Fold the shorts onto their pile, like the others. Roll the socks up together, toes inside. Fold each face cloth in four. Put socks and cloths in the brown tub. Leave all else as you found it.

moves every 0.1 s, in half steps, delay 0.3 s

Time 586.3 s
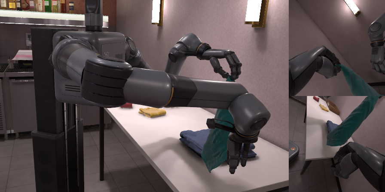C514 R566592423500600500533500594030t517523624i526570625m506570625r485570621e479523376 L573535474540582460442557558000t518457621i524443624m506444623r487447621e520571571

L487498496500526500500
L487498496501526502500
L487498497501524502500
L488498495500524500500
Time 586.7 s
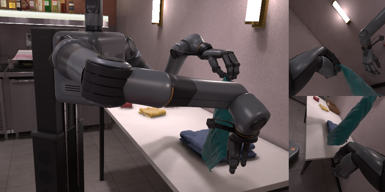C514 R566592423500600500533500594030t517523624i526570625m506570625r485570621e479523376 L570535473532582453454557568000t518457621i524443624m506444623r487447621e520570575

L488498495500526500500
L487498496500526500500
L487500496502524499500
L487500496503524501500
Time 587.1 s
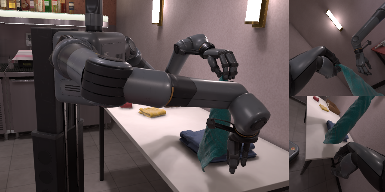C514 R566592423500600500533500594030t517523624i526570625m506570625r485570621e479523376 L567535472522583448468556576000t518457621i524442624m506444623r487447621e520567578

L489498496501526502500
L488498495500526500500
L488500495500524500500m500503499
L488498495501524502500
